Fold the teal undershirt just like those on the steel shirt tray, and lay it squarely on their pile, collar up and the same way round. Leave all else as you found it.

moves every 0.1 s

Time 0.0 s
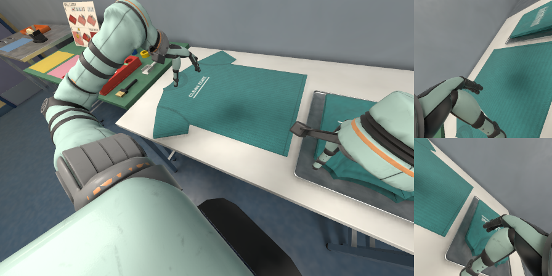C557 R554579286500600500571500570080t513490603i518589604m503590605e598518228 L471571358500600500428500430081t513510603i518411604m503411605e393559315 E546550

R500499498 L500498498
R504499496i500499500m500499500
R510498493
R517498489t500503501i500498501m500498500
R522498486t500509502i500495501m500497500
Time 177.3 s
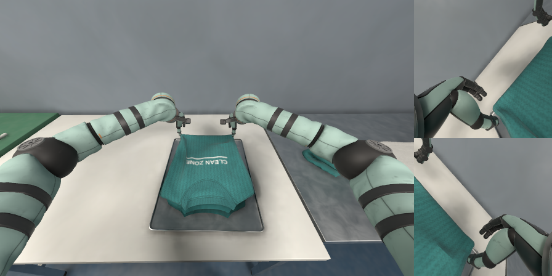C541 R527600376499600507495493600044t513511604i518568605m504568605e582560296 L468600378501600507488507401045t513489605i518432606m503432605e413558297 E500530

R517499485502486501500 L483499484503513499500
R519499482503484502500t500499500i500501500m500501500 L481499481503514498500t500501500i500499500m500499500
R519499481503483502500 L482499479503515498500
R519499480503483501500t500499500i500502500m500501500 L483499478503516499500t500502500i500498500m500499500
R518499479503483501500t500499500 L483499478503516499500m500499500
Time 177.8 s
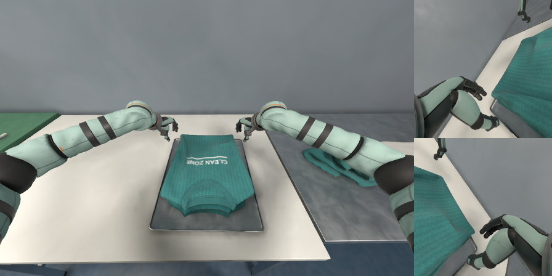C541 R537600368494599513465486593047t512510604i518569605m504569605e600562287 L458600368506599513462514409047t513490605i518431606m503431605e395560287 E500530

R517500479503483502500t500499500m500502500 L483499478502515498500m500499500
R516500478503483502500t500499500 L484499477503515498500
R515499478503483502500t500499500 L486500477503516498500t500501500m500499500
R514500478502483503500t500499500 L487500477502516497500
R513501479502483503500t500499500i500501500 L488501478502516497500i499499500m500499500
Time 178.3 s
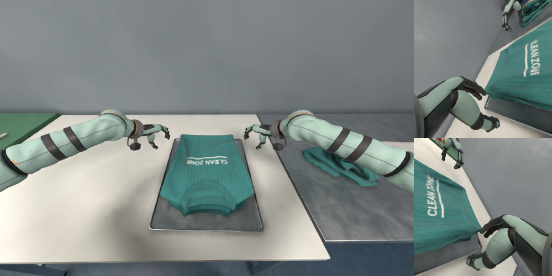C541 R545600356486598516438479576049t512509604i518570605m503571605e613563275 L450600357514598516437521425049t513492605i518430606m503430605e382561276 E500530

R511501479502483504500 L489501479502516496500
R511502479502483505500t500499500 L489502479502517495500t500501500i500499500m500499500
R510503479502483506500 L490503478502517494500
R510504479502483506500t500499500i500501500m500501500 L490504478501517494500
R510505478502483505500 L491505478501517495500
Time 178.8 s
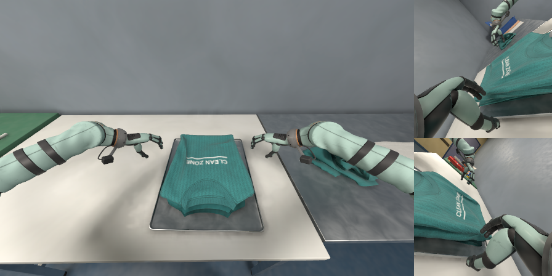C541 R551602345473595514420469551051t512508604i518571605m503571605e620567266 L445602345527595514419530449051t513493605i518429606m503429605e376566266 E500530

R509507477501483505500 L492506477502517495500i500499500m500499500
R509507476501483506500 L492507476502517494500e497513490
R508507475502483506500t500499500 L492508476502517495500t500501500
R508508475502484505500 L493508476502517495500
R507509475502484505500i500501500m500501500 L494508475501516494500i500499500e501518493
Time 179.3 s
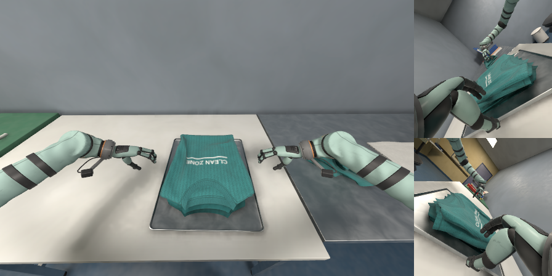C541 R555606332461592508411460523052t512507604i518572605m503572605e622575258 L441606332539592508411540479052t513493605i518428606m503428605e373573259 E500530

R506508477501484505500 L494508477501515495500e503521494
R505507480501486504500e497515496 L495507480501513496500e504520495
R504505484501490503500e496516496 L497505484501510497500e504516497
R502503487501493503500e496512498 L498504488501508498500e504512499
R501501492500496502500e497506500 L498502493
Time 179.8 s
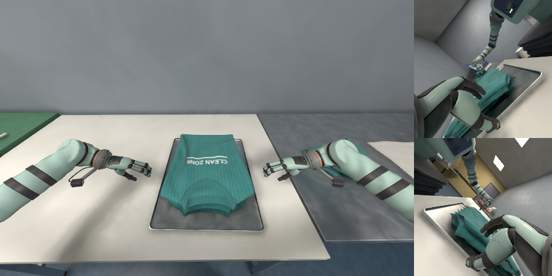C541 R558610322453588501412453501053t512507604i518572605m503572605e622581255 L439610322546589501411546499053t513493605i518427606m503428605e374581255 E500530

hold
hold
hold
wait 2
Lt504499500i500497500m500499500
Lt526485499i501485497m500490501
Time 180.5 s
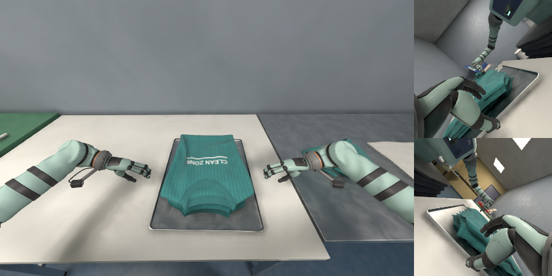C541 R558610321453588500412453500053t512507604i518572605m503572605e621582255 L438610322547588500412547500053t513493605i518427606m503428605e374582256 E500530

Lt543464488i502474492m500476501
Lt541446473i503464483m500459491
Lt515439462i503472484m501460484
Lt493452468i502483488m501471482
Lt486472481i501492493
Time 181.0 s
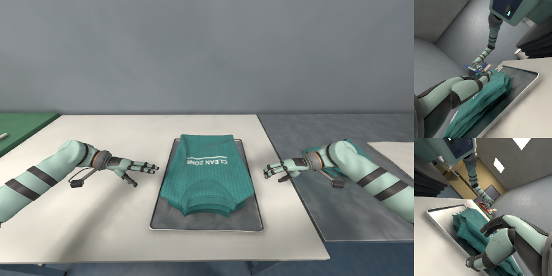C541 R558610321453588500412453500053t512507604i518572605m503572605e621582255 L438610322547588500412547500030t560425569i521386588m504378593e374581256 E500530

Li501494493m500493493
Lt493496499
Rt504501501i500503500m500501501
Rt525514500i501510499m500508501
Rt543535489i503531490m500523501
